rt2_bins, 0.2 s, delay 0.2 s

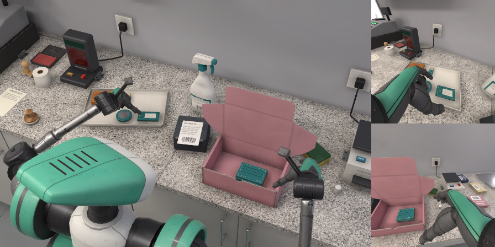R 421 -381 229, 25 52 -82, 91 -42 1, 96, tips 15 -12 123, 21 106 124, 4 106 125, -13 107 122, -28 104 102. L 596 251 125, 46 -34 -82, -59 -81 1, 50, tips 15 -2 125, 15 -92 125, 6 -43 74, -10 -40 66, -21 -39 59. Base. Camera -429 -491 1295, 62 32 -72, 42 -91 -5

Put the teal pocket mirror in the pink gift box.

0 128 128 128 128 128 128 0 128 128 128 128 128 128 128 128 128 128 128 128 128 128 128 132 149 114 128 128 139 120 128 128 128 128 128 128 128 128 128 128 128 128 128 128 128 128 128 128
